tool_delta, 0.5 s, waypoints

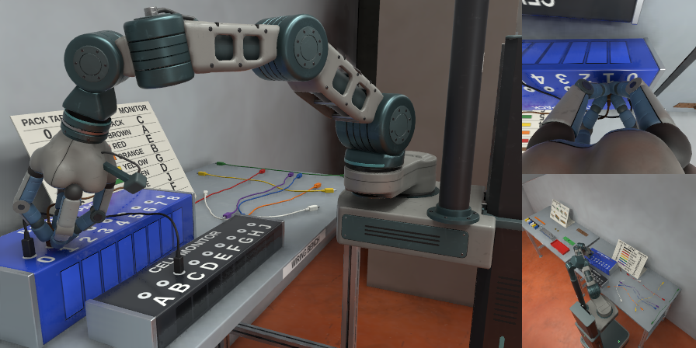R -293 233 632, -36 92 14, -87 -28 -41, 4, tips 0 -7 156, 10 0 157, 0 17 155, -17 0 155. Base. Camera 360, 0 23 97, 100 1 0

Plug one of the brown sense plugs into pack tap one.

R503497506503501500521t500486501i512500500m500506503r496500502 B500500500
